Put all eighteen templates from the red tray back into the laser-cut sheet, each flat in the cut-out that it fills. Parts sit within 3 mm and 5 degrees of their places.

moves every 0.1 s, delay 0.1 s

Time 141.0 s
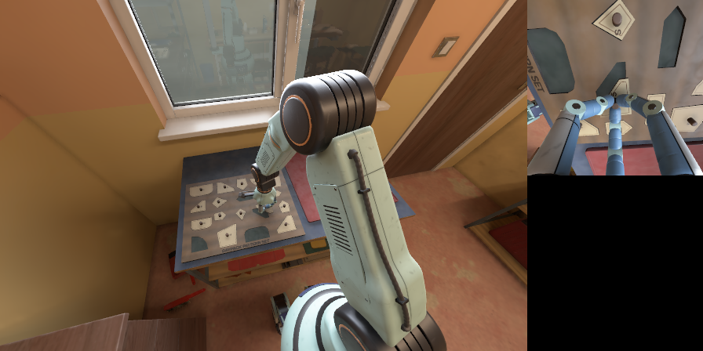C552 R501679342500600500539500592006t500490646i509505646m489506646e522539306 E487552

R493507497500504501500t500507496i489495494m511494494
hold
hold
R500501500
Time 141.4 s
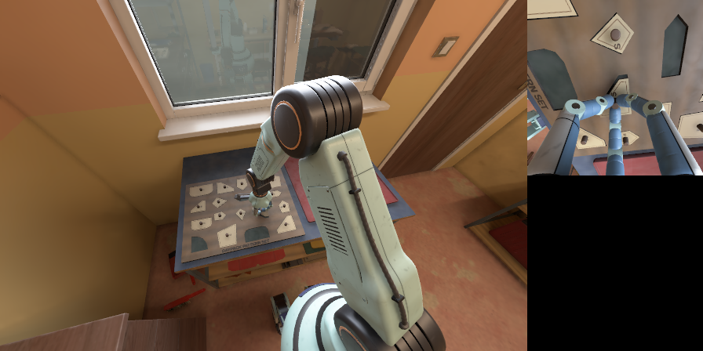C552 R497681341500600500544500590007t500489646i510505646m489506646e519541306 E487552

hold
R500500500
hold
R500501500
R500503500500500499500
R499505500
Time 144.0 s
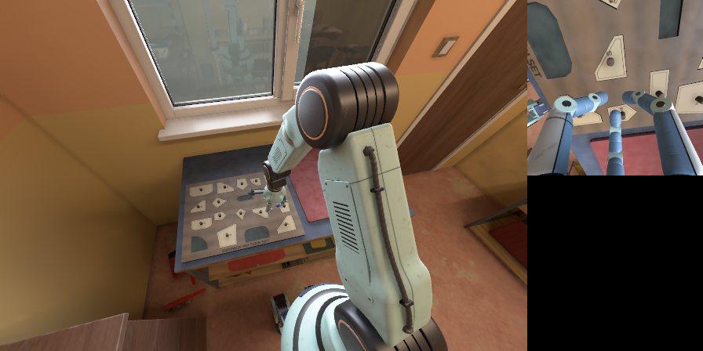C552 R515676344500600500544500590025t500479646i518510647m482511646e529536306 E487552

R565500513
R565501512
R566500513
R564500513
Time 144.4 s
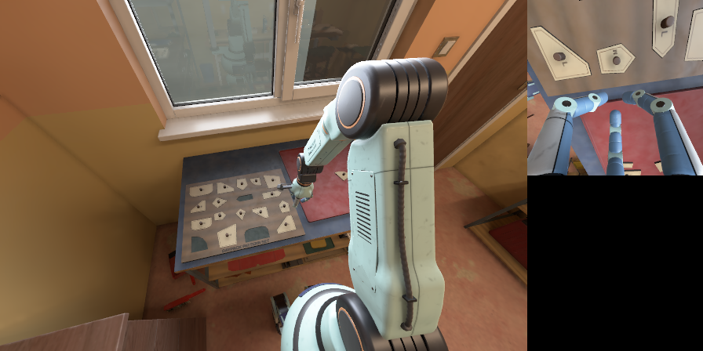C552 R539676349500600500544500590025t500479646i518510647m482511646e545536309 E487552

R566500513
R565500513
R565500513
R564500512
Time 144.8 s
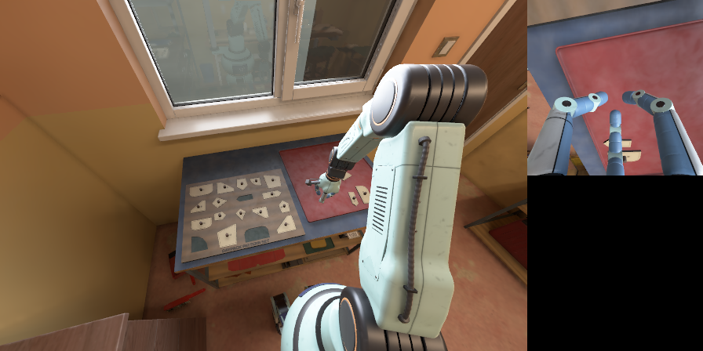C552 R572676355499600500544500590025t500479646i518510647m482511646e560538311 E487552

R566501513
R566501513
R563500513500500499500
R557501512
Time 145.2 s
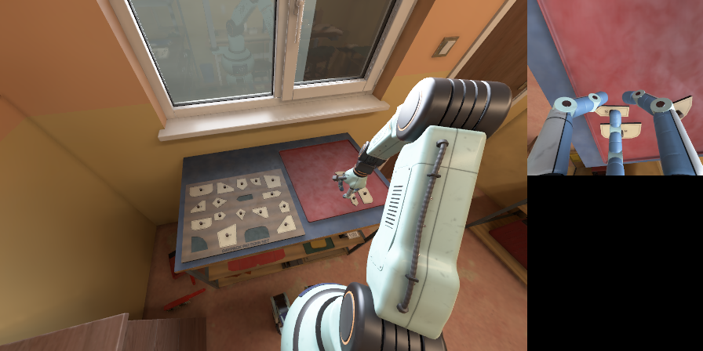C552 R600676360499600500544500590025t500479646i518510647m482511646e575544312 E487552

R550503510
R537505507
R527505505
R516505503
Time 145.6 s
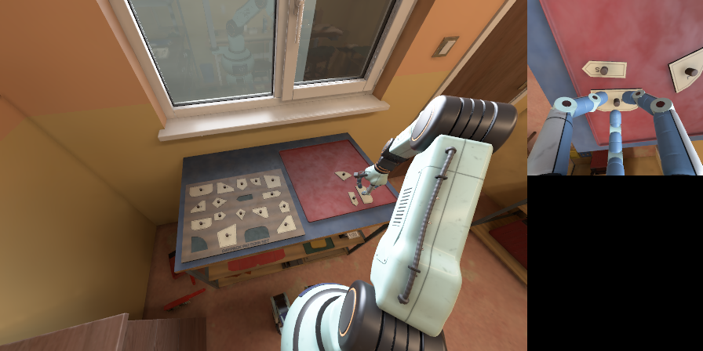C552 R622677364499600500544501590025t500479646i518510647m482511646e587553314 E487552

R507504502
hold
hold
R500500500
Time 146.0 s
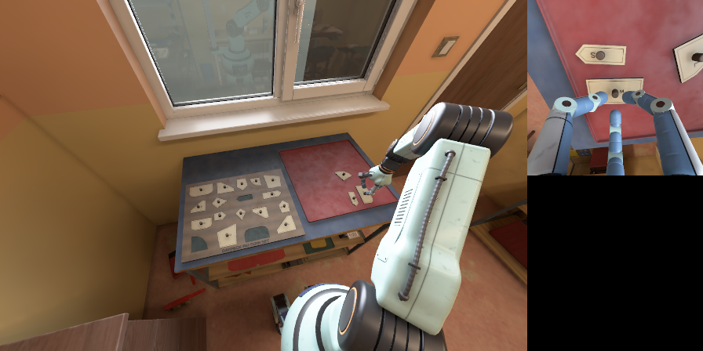C552 R627679365500600500544500590025t500479646i518510647m482511646e590555314 E487552

hold
R500501500
R500504500
R500508499t500504500i496498500m503498500
R500512500
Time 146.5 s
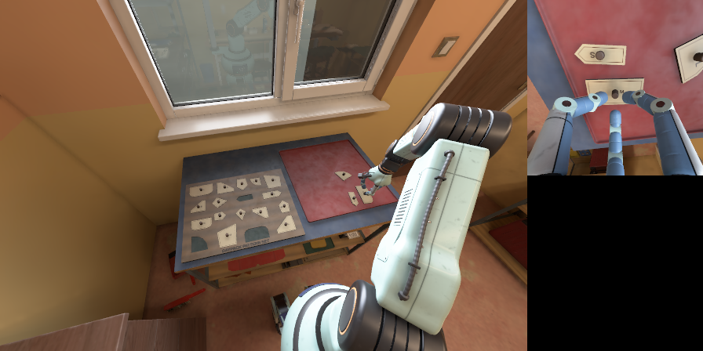C552 R627680365500600500544500590025t500479646i518510647m482511646e590556315 E487552

R500514500i496498500m503498500
R500511500t500504500i495497500m504497500
R499507500
R499504500t500504500i495497500m504498500
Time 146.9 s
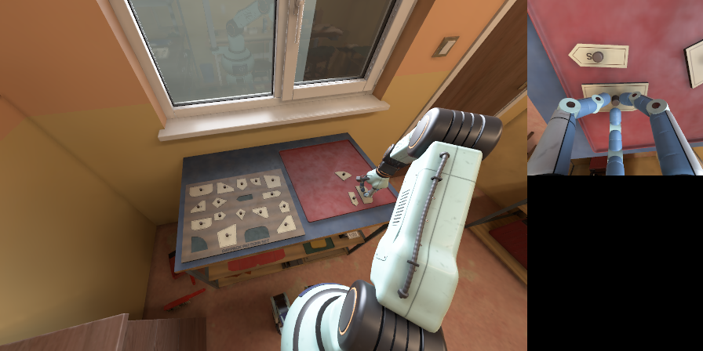C552 R627685365500600500544500590015t500484646i513507647m486508646e591559316 E487552

R500501500t500504501i495497500m504498500
Rt500504501i495497500m504498500
Rt500501499i496498498m503498498
Rt500506495i490494493m509495494
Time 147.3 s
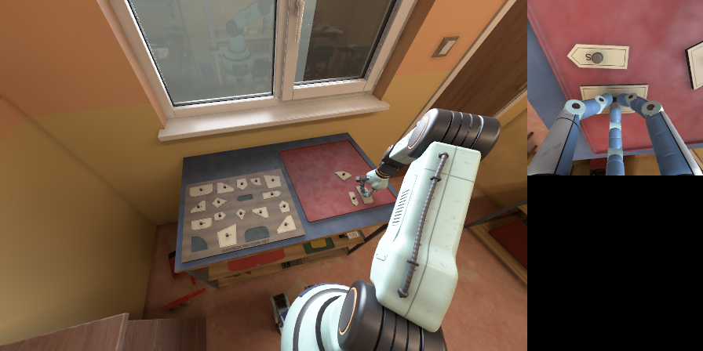C552 R627685365500600500544500590009t500487648i510506648m488507647e591560316 E487552

R500496500t500511493i485491489m515492490
R499491500t500512493i484491489m516491490
R495486498500498500500i485492490m515492491
R488483495500495500500
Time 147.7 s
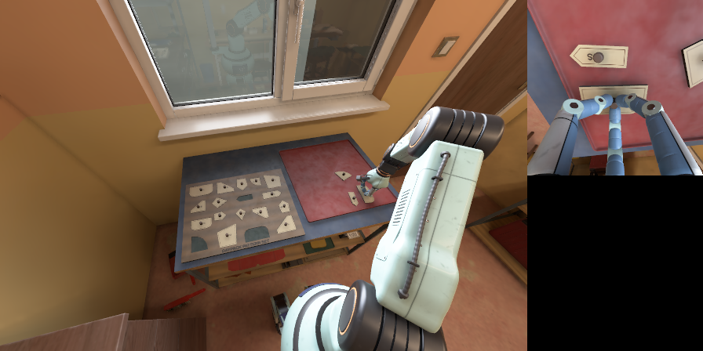C552 R626683365500600500543500590007t500488646i508505646m490506646e590558316 E487552

R476483491500491500500
R464486487499487500500
R452489482499483500500
R444492479500480500500
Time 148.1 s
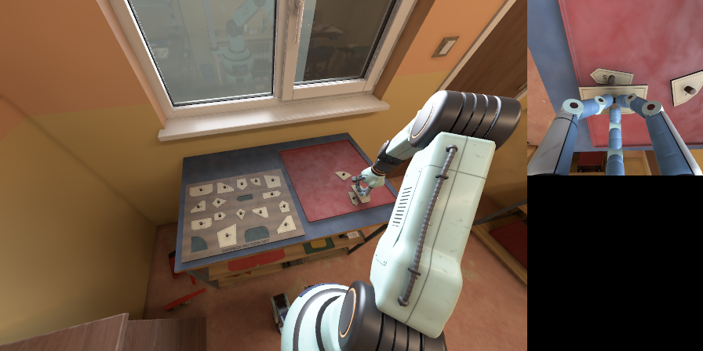C552 R614676361500600500528500596006t500488645i508505646m490506646e584549313 E487552

R441496477500479500500
R440499477499478500500i488492492m513488491
R440500477499478501500
R440500478500478501500
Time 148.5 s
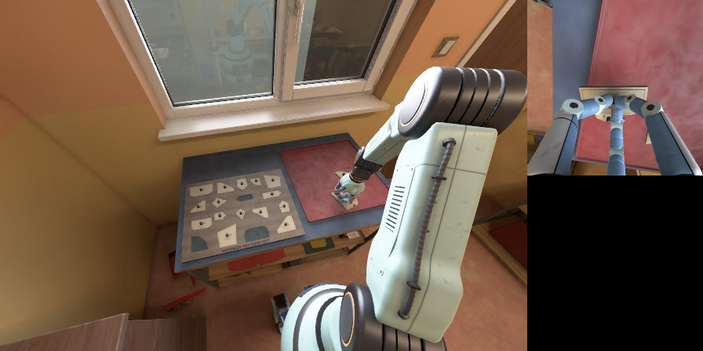C552 R588674351501600500496500600005t500487646i507504645m491508646e570538309 E487552

R440500478500478501500t500512494i489493493m512487491
R440500478499478501500
R440500478499478501500m511486491
R441500478500478501500
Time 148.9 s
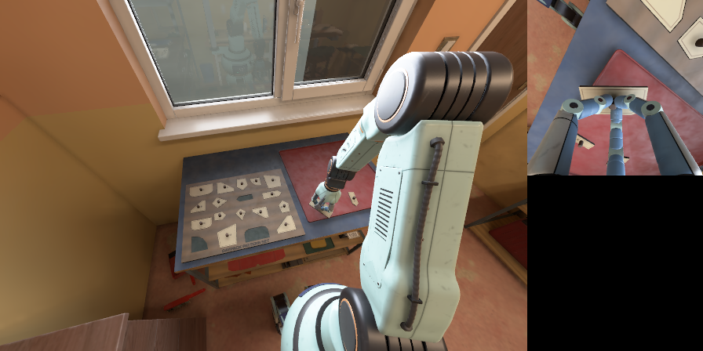C552 R561674341500600500463500593005t500487646i507504645m491508646e556533306 E487552

R440500477500478501500
R438500477500478501500i490494494m511486491
R440500478500479501500
R439500478500478501500
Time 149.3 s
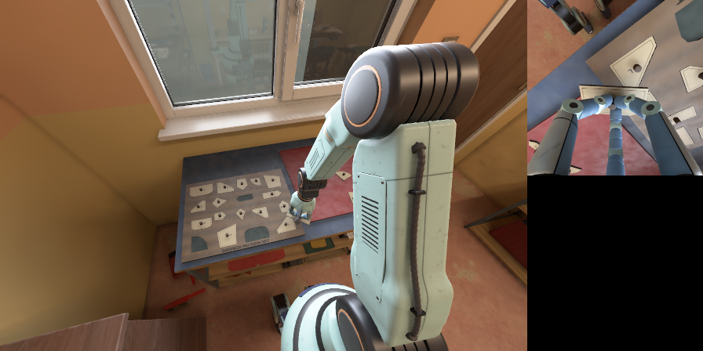C552 R535675331500600501434500575005t500487646i506504645m490507646e541530302 E487552

R440501478499478501500
R440503478499479501500i491494494m511485490
R444506480500480501500
R451509482500483501500
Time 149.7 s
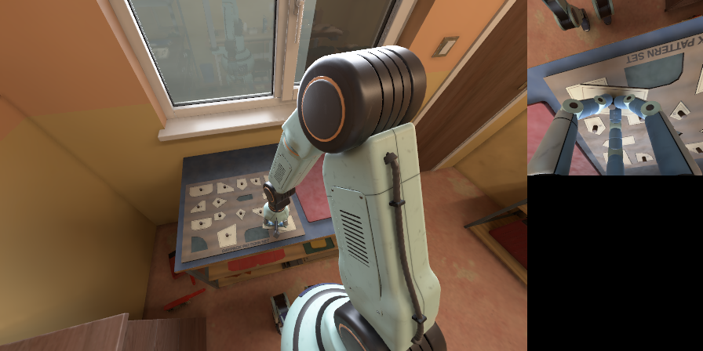C552 R509675321500600500413500550005t500487646i506503645m490506646e526530297 E487552

R464511487500487501500
R475512491500491501500t500513493i492495495
R485511495499495500500t500512494i495497497m509486492
R492508498499498500500t500510495i498498499m507489494
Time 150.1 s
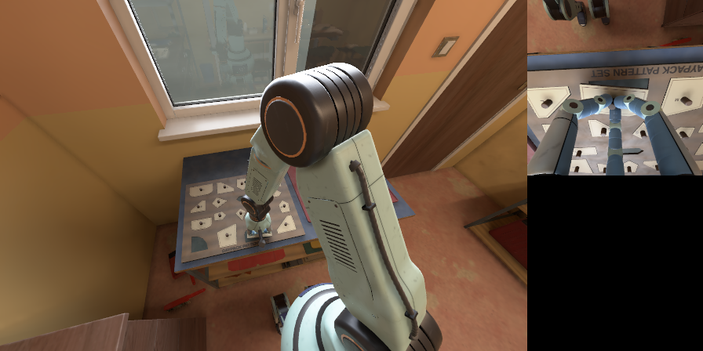C552 R494680316500600500406499533005t500486646i506503645m490506646e515534296 E487552

R497504499500499501500
Rt500511495
Rt500512494i497497498
hold
